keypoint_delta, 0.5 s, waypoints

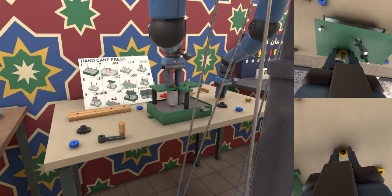R 435 312 1048, -7 99 15, 92 0 39, 31. L 115 183 819, 0 100 0, 92 0 39, 42. Base. Camera 337, -1 29 96, 100 2 0

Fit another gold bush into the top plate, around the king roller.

R498487497528500515471500491 L499487499499500499499499500 B500500500
